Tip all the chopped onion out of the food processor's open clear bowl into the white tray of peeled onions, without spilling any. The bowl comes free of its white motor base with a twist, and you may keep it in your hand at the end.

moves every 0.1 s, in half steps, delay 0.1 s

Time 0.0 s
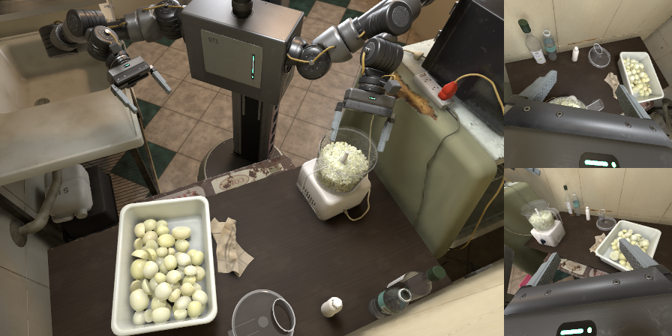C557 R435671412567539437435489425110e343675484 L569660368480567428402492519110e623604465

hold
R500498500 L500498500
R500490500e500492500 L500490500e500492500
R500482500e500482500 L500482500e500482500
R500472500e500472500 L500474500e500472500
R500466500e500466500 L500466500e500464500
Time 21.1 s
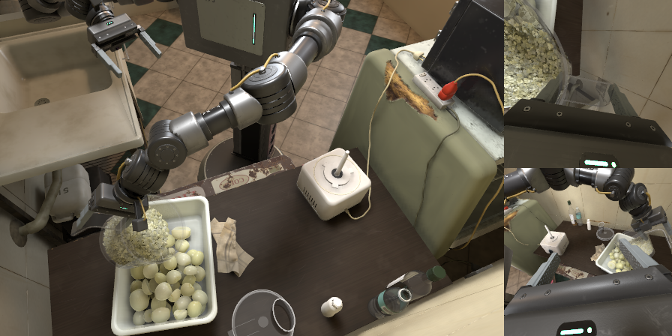C557 R434639412567539437435489424110e343643484 L414684322436571471429431487080e513622372

Re500500500 L503494503e503494503
Le499496504
hold
L504494501500500500500
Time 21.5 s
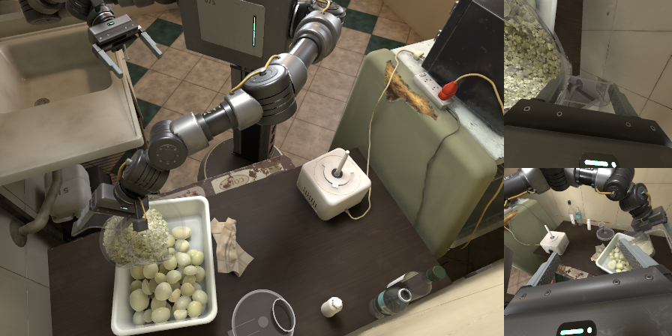C557 R434639412567539437435489424110e343643483 L414684322436571471429430487080e513622373

L506490500499500508500
L511486500501500515500
L516482497504500525500
L518480496504500531500e571526472
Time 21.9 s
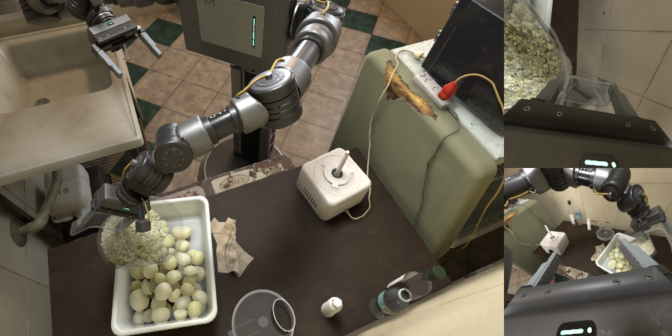C557 R434639412567539437435489424110e343643483 L414683322430564470436424487080e521625369

L523484495503500535500e573534473
L524486493505502535500e571542478
L526490492505500534500e565552483
L526492492503498533500e557554488
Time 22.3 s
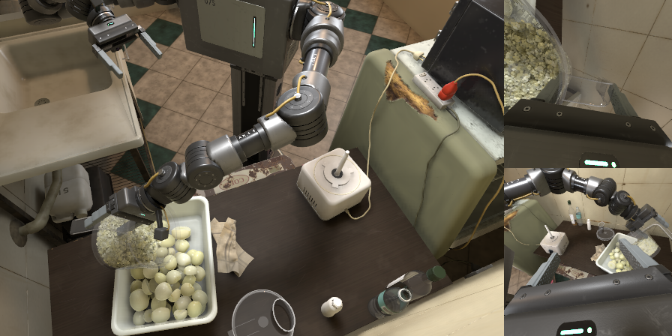C557 R434639412567539437435489424110e343644483 L419680320415544472458410485080e536634364

Re501500498 L526496492501498532500e547554493
L526498492502498530500e537552496
L525500494502496526500e534550499
L524498498502496524500e530548500
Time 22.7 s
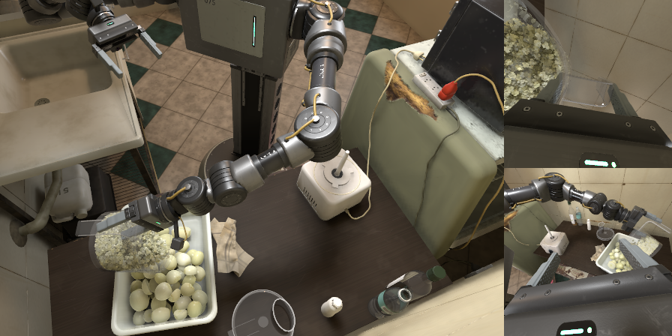C557 R434639412567539437435489424110e343644483 L423681318408527470477404484080e543643363

L522498499501496522500e523542502
L520496498501498522500e518538504
L520496497502498520500e515536505
L520496497502496518500e513534505
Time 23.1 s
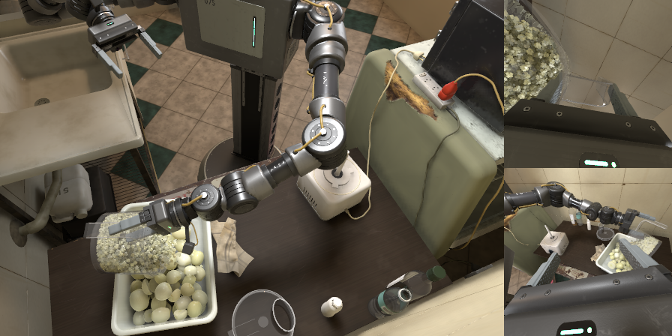C557 R434639412567539437435489424110e343644483 L428681317406511468495402483080e549654364

L520492497500496517500e513530505
L521492495500498517500e511526504
L522490493500498517500e511524504
L524490493500496517500e511522504
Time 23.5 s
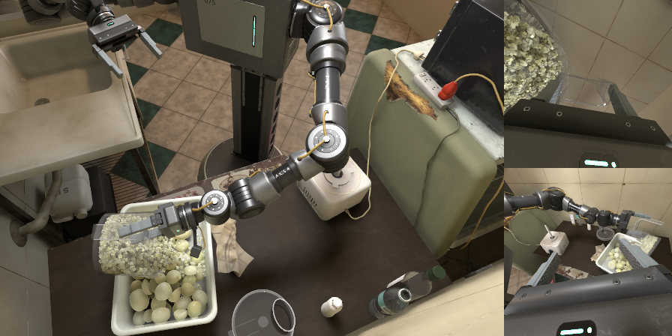C557 R434639412567539437435489424110e343644483 L433681315406501466505402483080e552659365

L523488500500496517500e513528507
L523490508500496517500e516528508
L522490521500496517500e519524507
L522492533500498517500
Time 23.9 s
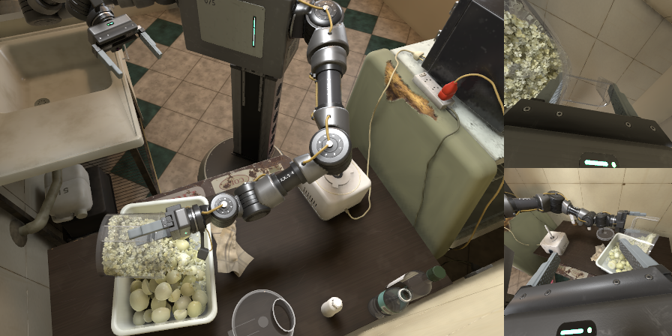C557 R434639412567539437435489424110e343644483 L437680315407492463515403483080e554662365

L521490548500498517500
L522490559500498517500
L522492565500498517500
L524492564498498518500
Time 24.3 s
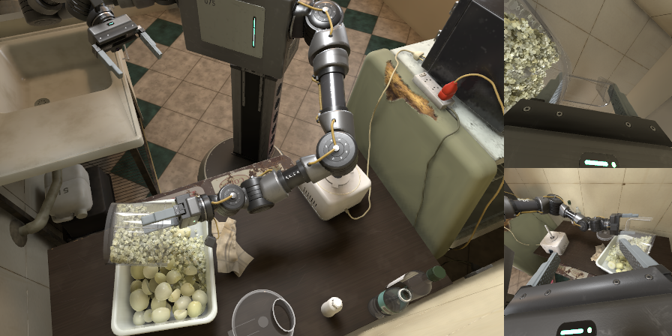C557 R434639412567539437435489424110e343644483 L442679325410482461526405484080e562669368

L524494559498498518500
L520496552500498519500e507532515
L511498542500498517500
L497498533498498516500
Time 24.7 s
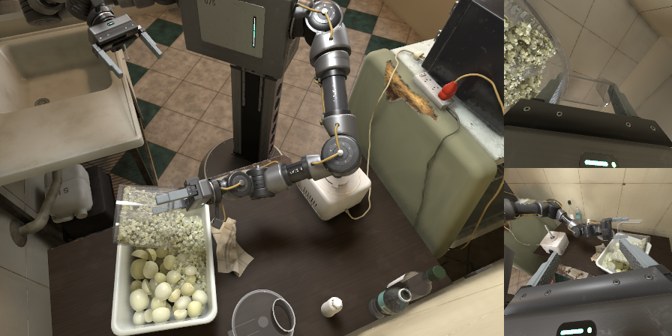C557 R434639412567539437435489424110e343644483 L446679336413474459535407485080e564674370

L482496521498498516500
L470498513498498516500
L463498504500498519500
L463500496500498519500
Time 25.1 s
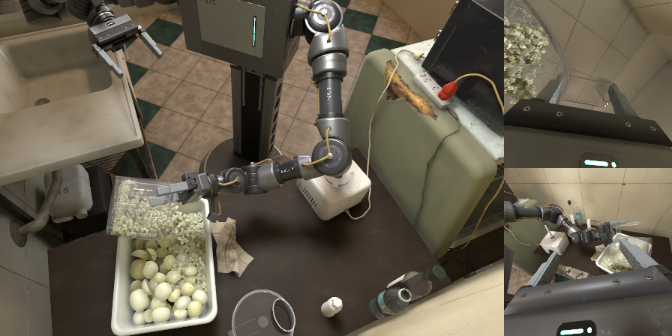C557 R434639412567539437435489424110e343644483 L442679340417464458545412487080e555683374

L470500488498498516500
L479502480499498515500
L491504471499498515500
L505504461499498515500
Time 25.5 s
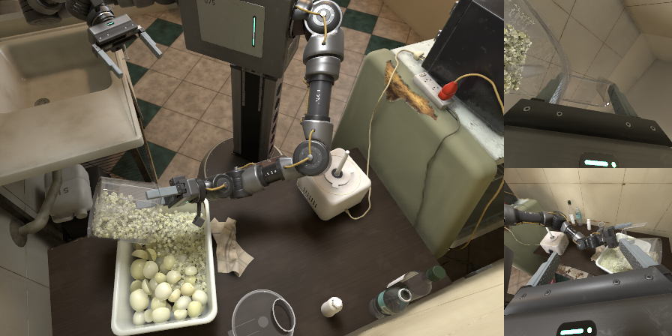C557 R434639412567539437435489425110e343644483 L436680337422455457554417489080e545688378

L520504450499498515500
L527504442499498515500
L533504442499496515500
L531504447500498513500
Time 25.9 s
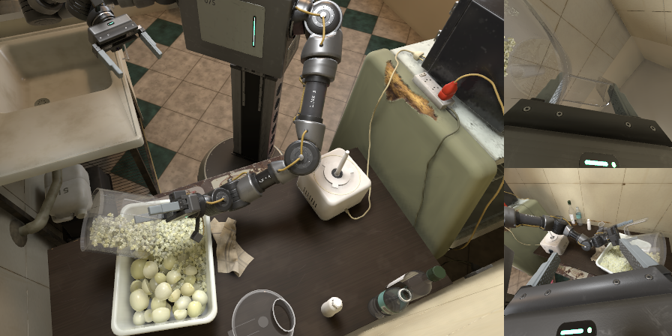C557 R434639412567539437435489425110e343644483 L440681326427447457562422490080e540692381

L525502458499498508500
L518500472500498506500
L511500487
hold
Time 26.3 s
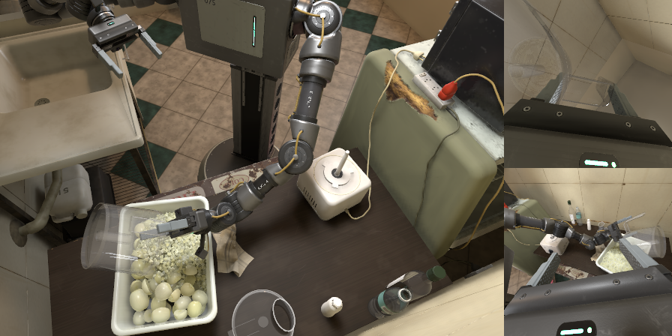C557 R434639412567539437435489424110e343644483 L445682318430443457566425491080e537693383

hold
hold
L500496500499500504500
hold
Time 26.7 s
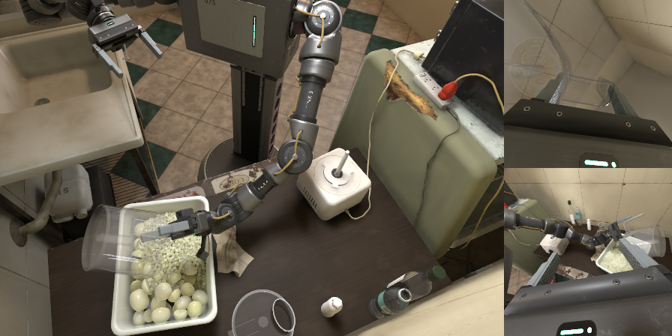C557 R434639412567539437435489424110e343644483 L445682318430443457566425491080e537694383

hold
hold
hold
hold
L501496503
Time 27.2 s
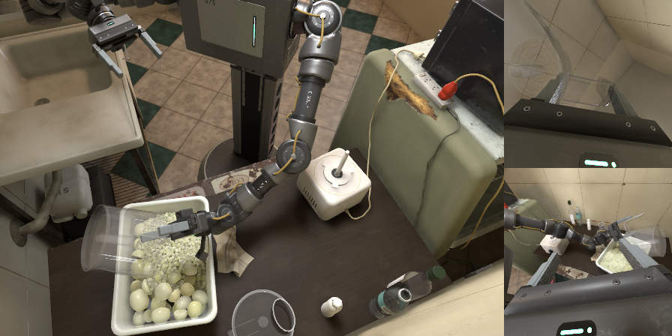C557 R434639412567539437435489424110e343644483 L445682318430443457566426491080e536694383

hold
hold
hold
hold
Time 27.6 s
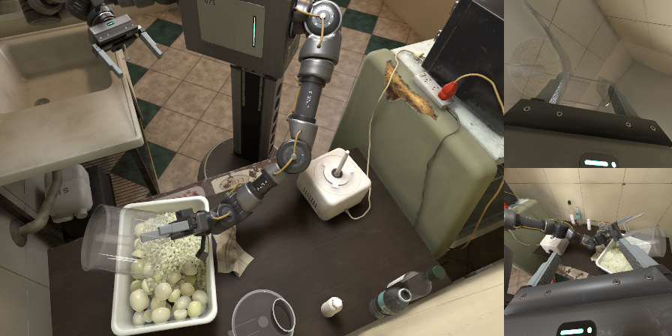C557 R434639412567539437435489424110e343644483 L445682318430443457566426491080e537694383

hold
hold
hold
hold
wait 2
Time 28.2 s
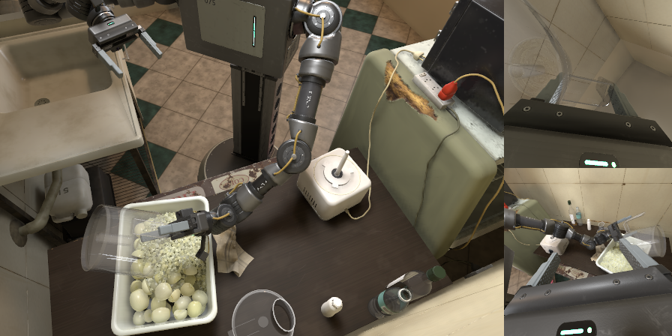C557 R434639412567539437435489424110e343644483 L445682318430443457566426491080e536694383

hold
hold
hold
hold
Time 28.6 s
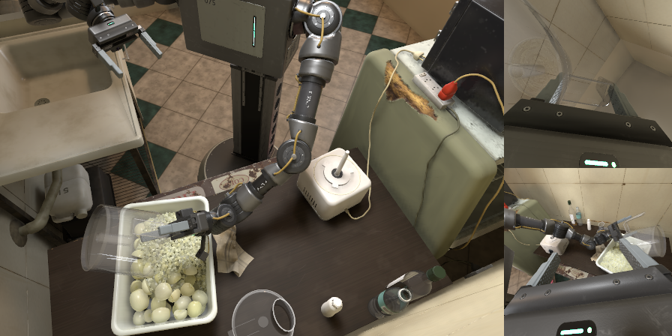C557 R434639412567539437435489424110e343644483 L445682318430443457566426491080e536694383

hold
hold
hold
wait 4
L500486500500500494500
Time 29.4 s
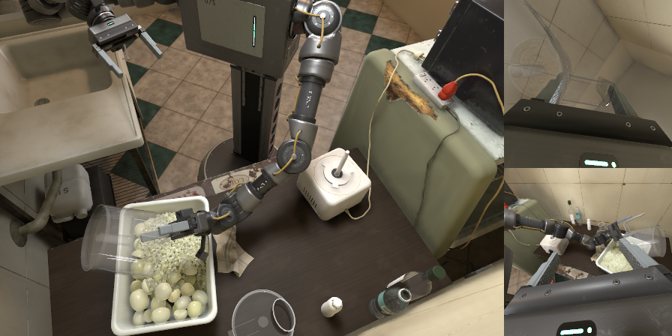C557 R434639412567539437435489424110e343644483 L445682318430443457566426491080e536694383

L498474499501502485500e555452458
L499462502504502476500e575428444
L501460504504504470500
L501458509503504467500
